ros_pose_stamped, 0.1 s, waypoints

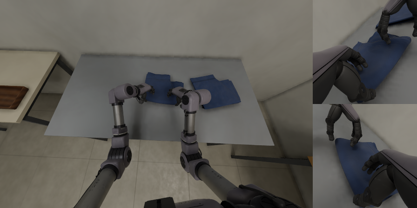R 508 -159 67, 0 17 -99, 91 40 7, 62, tips 15 8 124, 24 85 126, 5 85 125, -14 86 122, -36 85 109. L 556 -6 66, -6 -16 -98, -74 67 -7, 55, tips 15 -12 124, 24 -82 125, 5 -82 126, -14 -82 121, -35 -82 109. Base. Head -8 66. Camera 219 -8 689, 40 -6 -91, -14 -99 0
right_pose: {position: {x: 0.5080, y: -0.1591, z: 0.0665}, orientation: {x: -0.541, y: -0.837, z: -0.071, w: 0.047}}
right_gripper: {position: 0.0621}
right_thumb: {thumb_x: 0.0147, thumb_y: 0.0080, thumb_z: 0.1244}
right_index: {index_x: 0.0239, index_y: 0.0849, index_z: 0.1255}
right_middle: {middle_x: 0.0050, middle_y: 0.0853, middle_z: 0.1251}
right_ring: {ring_x: -0.0142, ring_y: 0.0856, ring_z: 0.1218}
right_little: {little_x: -0.0361, little_y: 0.0854, little_z: 0.1092}
left_pose: {position: {x: 0.5560, y: -0.0057, z: 0.0660}, orientation: {x: 0.401, y: -0.912, z: 0.064, w: 0.059}}
left_gripper: {position: 0.0551}
left_thumb: {thumb_x: 0.0148, thumb_y: -0.0119, thumb_z: 0.1243}
left_index: {index_x: 0.0237, index_y: -0.0818, index_z: 0.1252}
left_middle: {middle_x: 0.0050, middle_y: -0.0822, middle_z: 0.1255}
left_ring: {ring_x: -0.0139, ring_y: -0.0820, ring_z: 0.1212}
left_little: {little_x: -0.0355, little_y: -0.0824, little_z: 0.1091}
base: {forward: 0.0000, left: 0.0000, turn_left: 0.000}
head: {pan: -0.139, tilt: 1.152}

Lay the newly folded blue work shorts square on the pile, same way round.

right_pose: {position: {x: 0.5080, y: -0.1591, z: 0.0535}, orientation: {x: -0.541, y: -0.837, z: -0.073, w: 0.046}}
right_gripper: {position: 0.0619}
right_thumb: {thumb_x: 0.0148, thumb_y: 0.0086, thumb_z: 0.1244}
right_index: {index_x: 0.0241, index_y: 0.0844, index_z: 0.1255}
right_middle: {middle_x: 0.0050, middle_y: 0.0849, middle_z: 0.1251}
right_ring: {ring_x: -0.0144, ring_y: 0.0854, ring_z: 0.1217}
right_little: {little_x: -0.0356, little_y: 0.0849, little_z: 0.1092}
left_pose: {position: {x: 0.5560, y: -0.0057, z: 0.0540}, orientation: {x: 0.401, y: -0.912, z: 0.064, w: 0.059}}
left_gripper: {position: 0.0553}
left_thumb: {thumb_x: 0.0148, thumb_y: -0.0118, thumb_z: 0.1243}
left_index: {index_x: 0.0240, index_y: -0.0817, index_z: 0.1252}
left_middle: {middle_x: 0.0050, middle_y: -0.0821, middle_z: 0.1255}
left_ring: {ring_x: -0.0143, ring_y: -0.0819, ring_z: 0.1212}
left_little: {little_x: -0.0355, little_y: -0.0821, little_z: 0.1091}
base: {forward: 0.0000, left: 0.0001, turn_left: 0.000}
head: {pan: -0.144, tilt: 1.153}
